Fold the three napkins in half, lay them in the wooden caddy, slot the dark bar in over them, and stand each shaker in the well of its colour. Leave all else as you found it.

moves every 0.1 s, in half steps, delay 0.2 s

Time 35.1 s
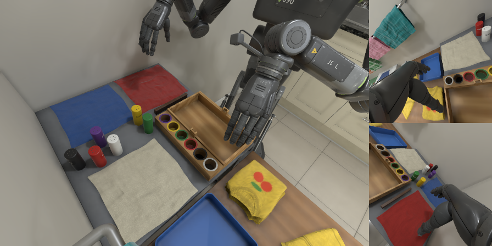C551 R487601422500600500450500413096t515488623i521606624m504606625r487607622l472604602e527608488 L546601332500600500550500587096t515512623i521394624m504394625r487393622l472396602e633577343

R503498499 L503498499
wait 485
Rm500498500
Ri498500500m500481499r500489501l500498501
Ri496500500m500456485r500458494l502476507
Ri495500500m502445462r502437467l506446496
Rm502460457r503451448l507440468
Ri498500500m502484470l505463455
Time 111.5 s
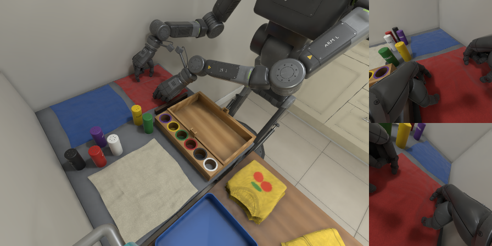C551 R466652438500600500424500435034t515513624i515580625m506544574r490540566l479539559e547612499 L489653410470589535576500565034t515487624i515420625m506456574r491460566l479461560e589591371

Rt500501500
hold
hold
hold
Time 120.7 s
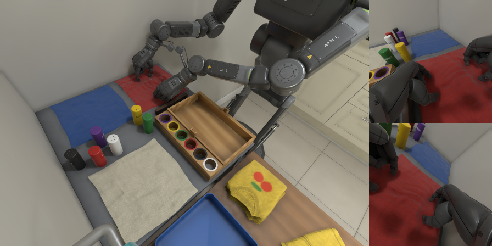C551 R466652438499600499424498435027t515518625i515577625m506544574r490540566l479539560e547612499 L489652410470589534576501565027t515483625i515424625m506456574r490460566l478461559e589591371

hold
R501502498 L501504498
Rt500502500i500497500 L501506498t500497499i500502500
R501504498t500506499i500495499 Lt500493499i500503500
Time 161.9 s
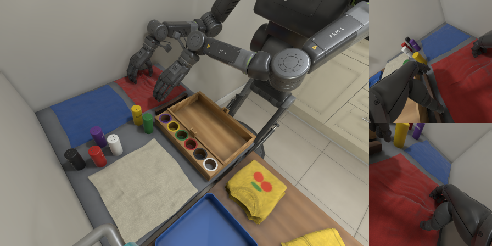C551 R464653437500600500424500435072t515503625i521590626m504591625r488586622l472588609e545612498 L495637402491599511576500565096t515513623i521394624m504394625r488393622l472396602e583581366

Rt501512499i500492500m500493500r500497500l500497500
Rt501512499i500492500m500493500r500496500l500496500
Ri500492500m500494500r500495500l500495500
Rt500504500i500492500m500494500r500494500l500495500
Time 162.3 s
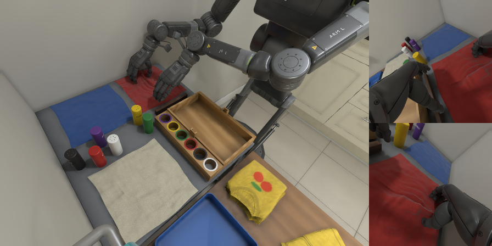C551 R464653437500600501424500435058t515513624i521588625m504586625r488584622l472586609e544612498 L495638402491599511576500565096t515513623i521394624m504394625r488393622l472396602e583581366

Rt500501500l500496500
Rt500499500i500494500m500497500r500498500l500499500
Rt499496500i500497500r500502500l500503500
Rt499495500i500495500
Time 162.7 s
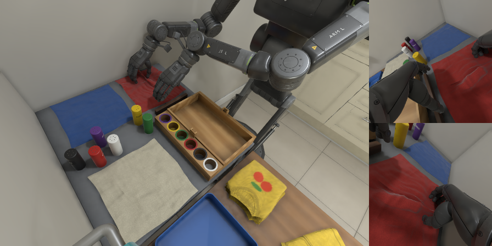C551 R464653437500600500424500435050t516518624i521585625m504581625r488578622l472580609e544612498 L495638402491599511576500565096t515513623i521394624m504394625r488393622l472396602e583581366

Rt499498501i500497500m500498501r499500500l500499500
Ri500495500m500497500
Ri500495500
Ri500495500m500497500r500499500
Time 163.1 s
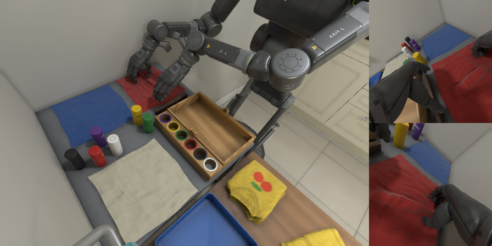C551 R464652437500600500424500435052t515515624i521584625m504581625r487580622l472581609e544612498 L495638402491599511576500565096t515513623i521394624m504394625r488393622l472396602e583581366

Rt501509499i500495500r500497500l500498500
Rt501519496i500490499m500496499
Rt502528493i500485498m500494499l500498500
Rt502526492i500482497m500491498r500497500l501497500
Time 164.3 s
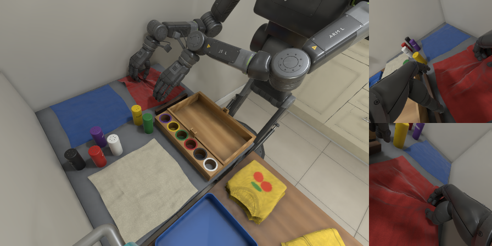C551 R464653437500600500424500435018t516535622i521569625m504568624r487566622l472568609e544612498 L495638402491599511576500565096t515513623i521394624m504394625r488393622l472396602e583581366

Rt500497501
Rt500497501i500501500
hold
hold
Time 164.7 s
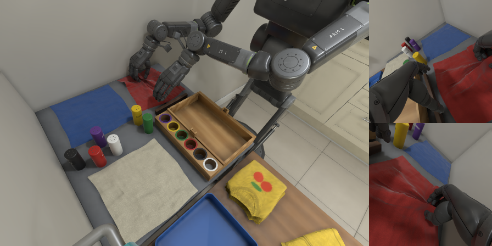C551 R464653437500600500424500435023t515531623i521569625m504569625r487565622l472567609e544612498 L495638402491599511576500565096t515513623i521394624m504394625r488393622l472396602e583581366

hold
Rt500498501
hold
hold
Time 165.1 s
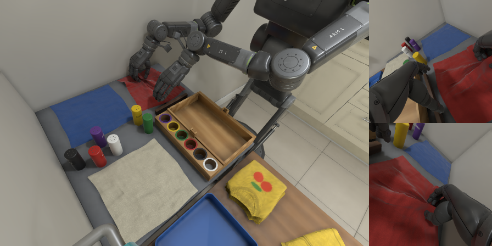C551 R464653437500600500424500435023t515530624i521569625m504569625r487565622l472567609e544612498 L495638402491599511576500565096t515513623i521394624m504394625r488393622l472396602e583581366

hold
hold
hold
hold
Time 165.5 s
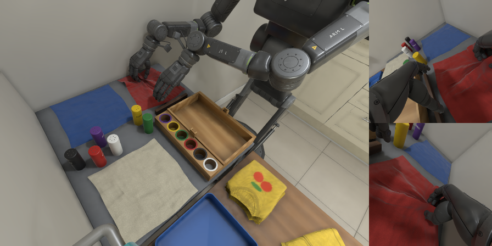C551 R464653437500600501424501435023t515531624i521569625m504569625r487565622l472567609e544612498 L495638402491599511576500565096t515513623i521394624m504394625r488393622l472396602e583581366

hold
hold
hold
hold
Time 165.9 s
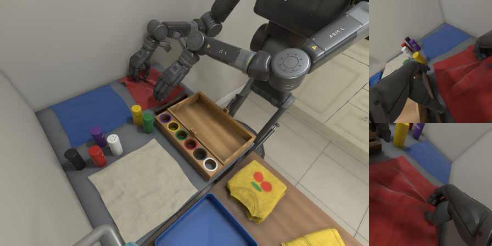C551 R464653437500600501424501435023t515531624i521569625m504569625r487565622l472567609e544612498 L495638402491599511576500565096t515513623i521394624m504394625r488393622l472396602e583581366

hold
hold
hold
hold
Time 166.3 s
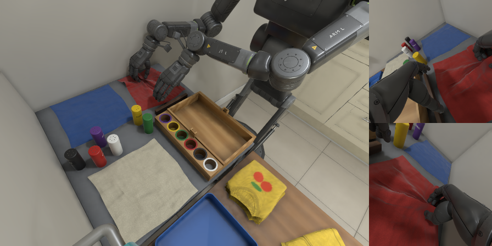C551 R464653437500600501424501435023t515531624i521569625m504569625r487565622l472567609e544612498 L495638402491599511576500565096t515513623i521394624m504394625r488393622l472396602e583581366

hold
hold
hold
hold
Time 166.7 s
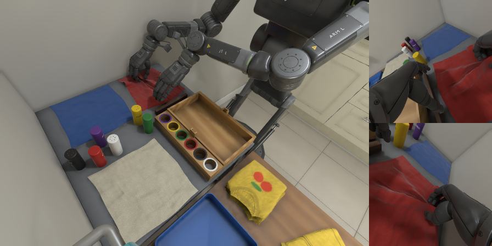C551 R464653437500600501424501435023t515531624i521569625m504569625r487565622l472567609e544612498 L495638402491599511576500565096t515513623i521394624m504394625r488393622l472396602e583581366

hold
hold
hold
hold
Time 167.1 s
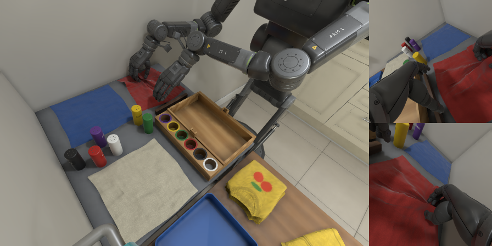C551 R464653437500600501424501435023t515531624i521569625m504569625r487565622l472567609e544612498 L495638402491599511576500565096t515513623i521394624m504394625r488393622l472396602e583581366

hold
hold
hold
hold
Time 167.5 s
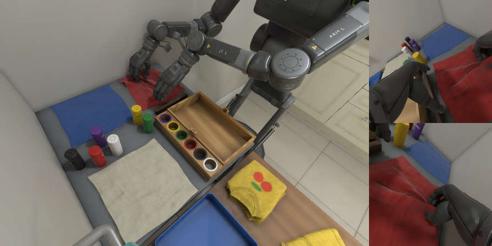C551 R464653437500600501424501435023t515531624i521569625m504569625r487565622l472567609e544612498 L495638402491599511576500565096t515513623i521394624m504394625r488393622l472396602e583581366

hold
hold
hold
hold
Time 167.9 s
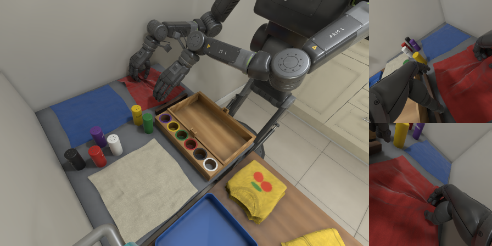C551 R464653437500600501424501435023t515531624i521569625m504569625r487565622l472567609e544612498 L495638402491599511576500565096t515513623i521394624m504394625r488393622l472396602e583581366

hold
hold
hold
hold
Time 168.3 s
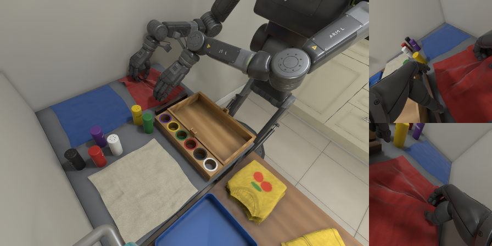C551 R464653437500600501424501435023t515531624i521569625m504569625r487565622l472567609e544612498 L495638402491599511576500565096t515513623i521394624m504394625r488393622l472396602e583581366

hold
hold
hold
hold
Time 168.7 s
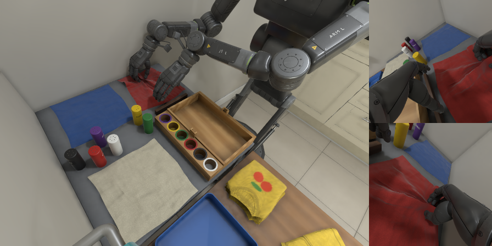C551 R464653437500600501424501435023t515531624i521569625m504569625r487565622l472567609e544612498 L495638402491599511576500565096t515513623i521394624m504394625r488393622l472396602e583581366

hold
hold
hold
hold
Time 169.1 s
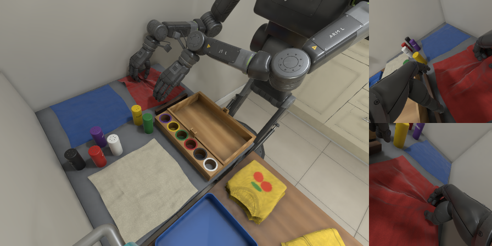C551 R464653437500600501424501435023t515531624i521569625m504569625r487565622l472567609e544612498 L495638402491599511576500565096t515513623i521394624m504394625r488393622l472396602e583581366

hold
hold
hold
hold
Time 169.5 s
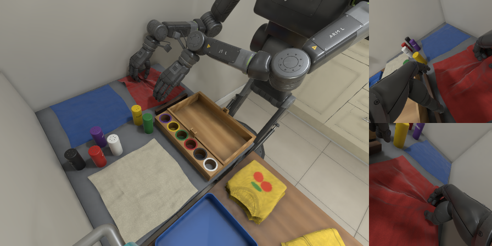C551 R464653437500600501424501435023t515531624i521569625m504569625r487565622l472567609e544612498 L495638402491599511576500565096t515513623i521394624m504394625r488393622l472396602e583581366

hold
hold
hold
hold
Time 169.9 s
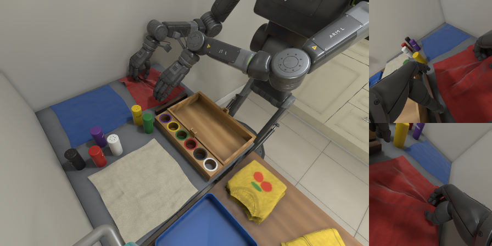C551 R464653437500600501424501435023t515531624i521569625m504569625r487565622l472567609e544612498 L495638402491599511576500565096t515513623i521394624m504394625r488393622l472396602e583581366

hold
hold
Rt500501499i500499500m500499500
Rt500506498i500496500m500498500
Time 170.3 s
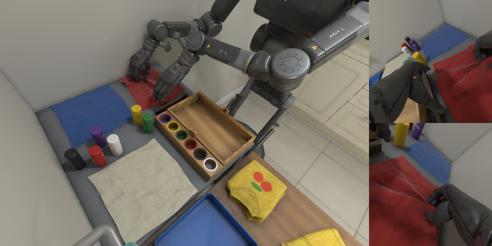C551 R464653437500600501424501435023t515531624i521569625m504569625r487565622l472567609e544612498 L495638402491599511576500565096t515513623i521394624m504394625r488393622l472396602e583581366

Rt501512496i500493499m500496499
Rt501513496i500492499m500496499
Rt501512496i500490498m500496499r500499500l500499500
Rt502517493i499485496m500494499r500498500l500498500
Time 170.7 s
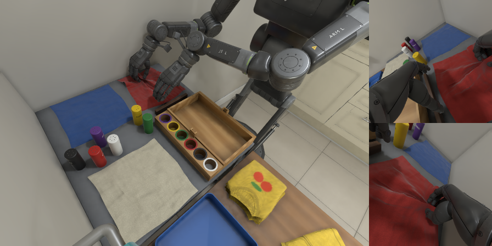C551 R464653437500600500424500435013t516539621i521568625m504566624r487565622l472567609e544612498 L495638402491599511576500565096t515513623i521394624m504394625r488393622l472396602e583581366

Rt502516493i499485495m500494498
Rt502512494i500488496m500494498r500497500l500497500
Rt502511495i500487496m500496499r500497500l500497500
Rt502511495i500486496m500496500l500497500
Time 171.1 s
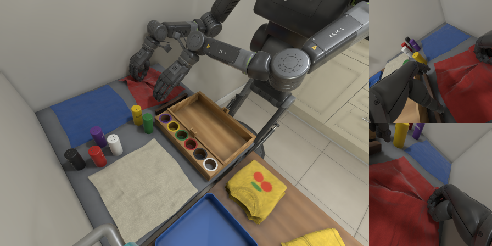C551 R464653437500600500424500435000t516551617i520562624m504560623r487563622l472565609e544612498 L495638402491599511576500565096t515513623i521394624m504394625r488393622l472396602e583581366

R506504502t502512494r500498500
Rt502513494i499484495m500495499r500497500l500498500
Rt502513493l500498500
Ri499483494m501495498r500498500l500497500
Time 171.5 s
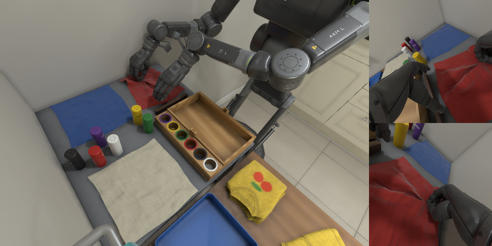C551 R464653437500600500424500435000t517552617i521562624m504558623r487560622l472561609e544612498 L495638402491599511576500565096t515513623i521394624m504394625r488393622l472396602e583581366

Rt502514493i499482494m501494498r500498500
hold
Rl501499500
Rt502515491i499481493m500494497r500498500l501498500
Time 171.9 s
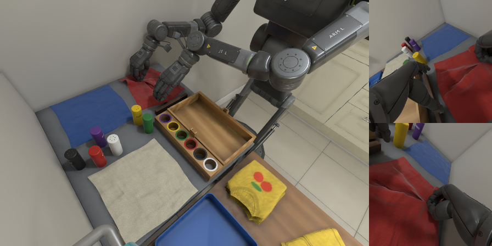C551 R464652437500600500424500435000t517553618i521562625m504557624r487557622l472558609e544612498 L495638402491599511576500565096t515513623i521394624m504394625r488393622l472396602e583581366

hold
Rm500493497l500499500
Rt502515491
hold
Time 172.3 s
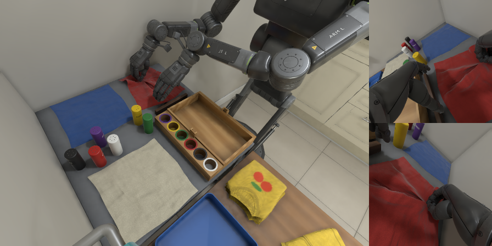C551 R464652437500600500424500435000t517553618i522561625m504556624r487555622l473557609e544612498 L495638402491599511576500565096t515513623i521394624m504394625r488393622l472396602e583581366

Rt502516491
hold
hold
Rr500499500l500499500
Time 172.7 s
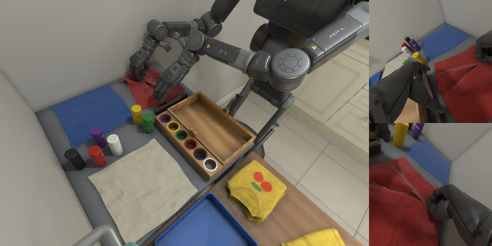C551 R464652437500600500424500435000t517553619i522561625m504556624r487555622l473556609e544612498 L495638402491599511576500565096t515513623i521394624m504394625r488393622l472396602e583581366

Ri498481493
hold
hold
hold
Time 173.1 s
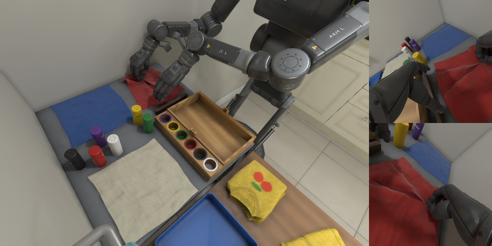C551 R464652437500600500424500435000t516553619i521561625m504556624r487554622l472556609e544612498 L495638402491599511576500565096t515513623i521394624m504394625r488393622l472396602e583581366

Rm501494497
hold
hold
hold
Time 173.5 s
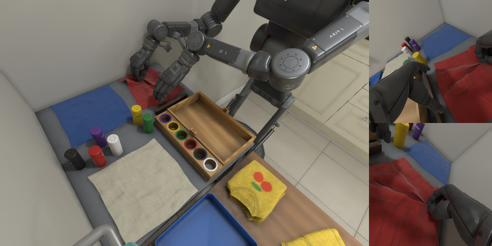C551 R464652437500600500424500435000t516553619i520561626m504555624r487554622l472555609e544612498 L495638402491599511576500565096t515513623i521394624m504394625r488393622l472396602e583581366

hold
hold
hold
hold
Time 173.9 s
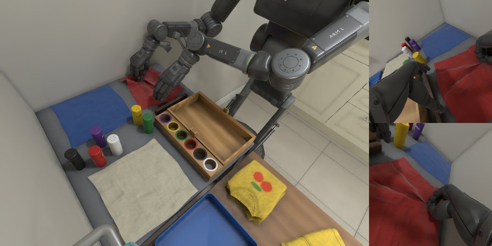C551 R464652437500600500424500435000t516553619i520561626m504555624r487554622l472555609e544612498 L495638402491599511576500565096t515513623i521394624m504394625r488393622l472396602e583581366

hold
hold
hold
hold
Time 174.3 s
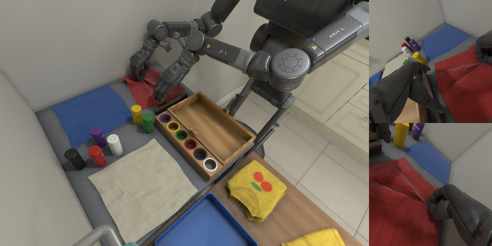C551 R464652437500600500424500435000t516553619i520561626m504555624r487554622l472555609e544612498 L495638402491599511576500565096t515513623i521394624m504394625r488393622l472396602e583581366

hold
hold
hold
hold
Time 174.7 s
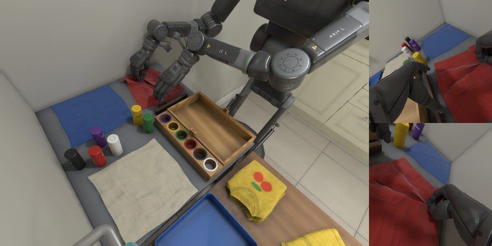C551 R464652437500600500424500435000t516553619i520561626m504555624r487554622l472555609e544612498 L495638402491599511576500565096t515513623i521394624m504394625r488393622l472396602e583581366

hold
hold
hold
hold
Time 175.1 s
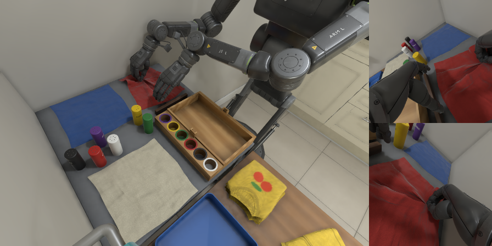C551 R464652437500600500424500435000t516553619i520561626m504555624r487554622l472555609e544612498 L495638402491599511576500565096t515513623i521394624m504394625r488393622l472396602e583581366

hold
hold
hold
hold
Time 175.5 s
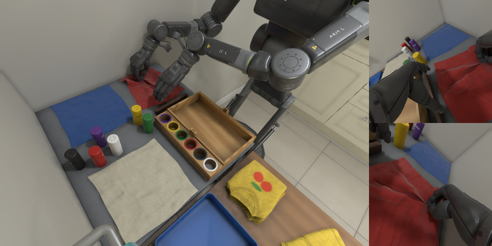C551 R464652437500600500424500435000t516553619i520561626m504555624r487554622l472555609e544612498 L495638402491599511576500565096t515513623i521394624m504394625r488393622l472396602e583581366

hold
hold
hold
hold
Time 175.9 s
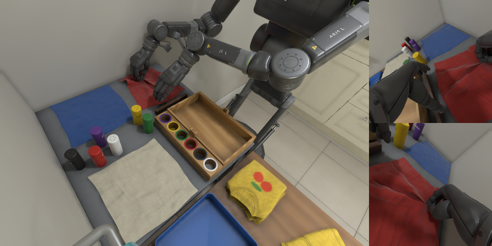C551 R464652437500600500424500435000t516553619i520561626m504555624r487554622l472555609e544612498 L495638402491599511576500565096t515513623i521394624m504394625r488393622l472396602e583581366

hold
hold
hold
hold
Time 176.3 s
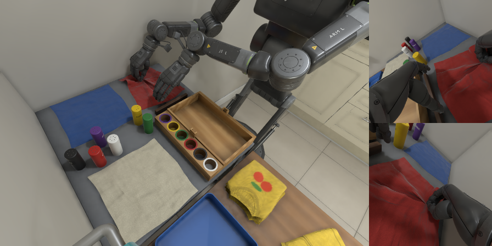C551 R464652437500600500424500435000t516553619i520561626m504555624r487554622l472555609e544612498 L495638402491599511576500565096t515513623i521394624m504394625r488393622l472396602e583581366

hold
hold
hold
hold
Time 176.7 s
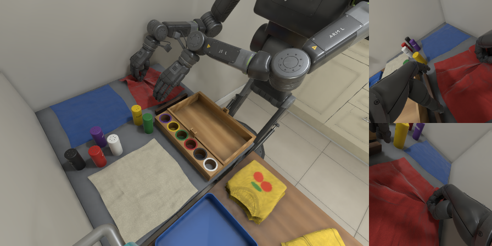C551 R464652437500600500424500435000t516553619i520561626m504555624r487554622l472555609e544612498 L495638402491599511576500565096t515513623i521394624m504394625r488393622l472396602e583581366

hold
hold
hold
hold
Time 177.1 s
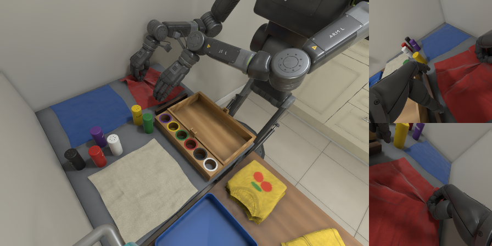C551 R464652437500600500424500435000t516553619i520561626m504555624r487554622l472555609e544612498 L495638402491599511576500565096t515513623i521394624m504394625r488393622l472396602e583581366

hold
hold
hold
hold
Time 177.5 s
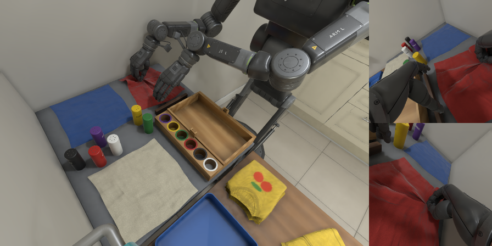C551 R464652437500600500424500435000t516553619i520561626m504555624r487554622l472555609e544612498 L495638402491599511576500565096t515513623i521394624m504394625r488393622l472396602e583581366

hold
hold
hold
R505500503
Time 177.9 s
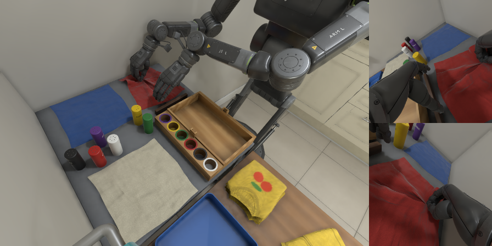C551 R464652437500600500424500435000t516553619i520561626m504555624r487554622l472555609e544612498 L495638402491599511576500565096t515513623i521394624m504394625r488393622l472396602e583581366

R505494503499500502500
R505486503496500507500
R503480502494500510500t503517490i500481492
R504480500494500510500
